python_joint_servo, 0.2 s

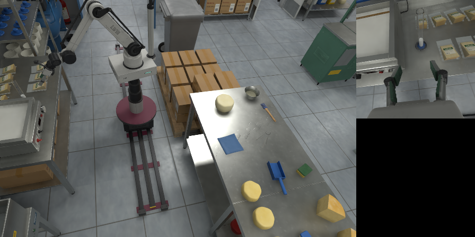R joints 85 34 138 -15 52 -157, 53 -777 997, -14 -63 -76, -98 21 0, 78. Torso joints 348. Base. Camera 1721 -508 2308, -53 34 -78, 45 89 8
arm.servo_j([1.478, 0.588, 2.414, -0.253, 0.904, -2.747])
arm.gripper.move(0.078)
torso.move(0.348)
base.move(0.000, 0.000, 0.000)

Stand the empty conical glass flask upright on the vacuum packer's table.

arm.servo_j([1.423, 0.451, 2.324, -0.217, 0.969, -2.774])
